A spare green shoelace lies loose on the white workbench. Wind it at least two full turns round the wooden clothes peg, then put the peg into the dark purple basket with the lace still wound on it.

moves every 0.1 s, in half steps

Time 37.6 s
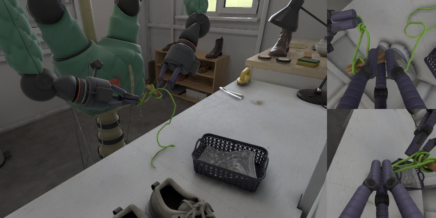C528 R476567387576539552545410502004e399465389 L497561388452571448548571552015e515450474

R517546431527476491500
R527536434523476498500
R531524446518480502500
R528514463511484505500
R517504480
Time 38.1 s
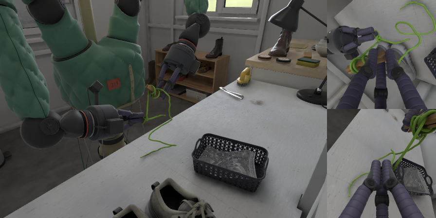C528 R481574375567529568544410496004e408484376 L497561388452571448548571552015e515450475

R509500494502496501500
hold
hold
hold
hold
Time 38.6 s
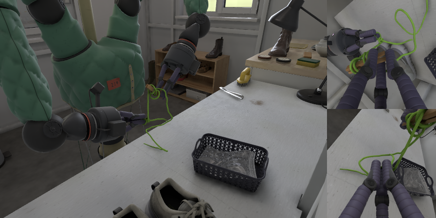C528 R482574375567529569544410495004e410486375 L497561388452571448548571552015e515450475

hold
hold
hold
hold
hold
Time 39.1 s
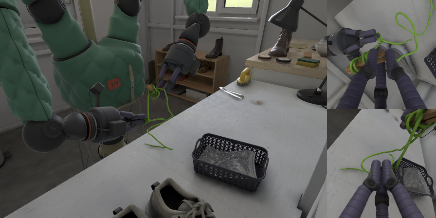C528 R482574375567529569544410495004e410486375 L497561388452571448548571552015e515450475

hold
hold
hold
hold
hold
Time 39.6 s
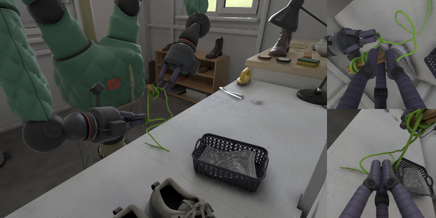C528 R482574375567529569544410495004e410486375 L497561388452571448548571552015e515450475

hold
hold
hold
hold
hold
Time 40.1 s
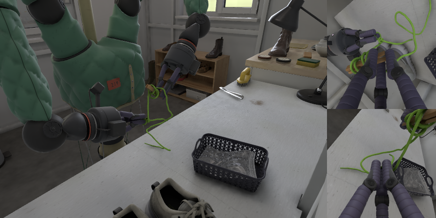C528 R482574375567529569544410495004e410486375 L497561388452571448548571552015e515450475

hold
hold
hold
hold
hold
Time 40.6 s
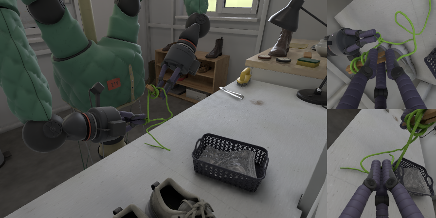C528 R482574375567529569544410495004e410486375 L497561388452571448548571552015e515450475

hold
hold
hold
hold
hold
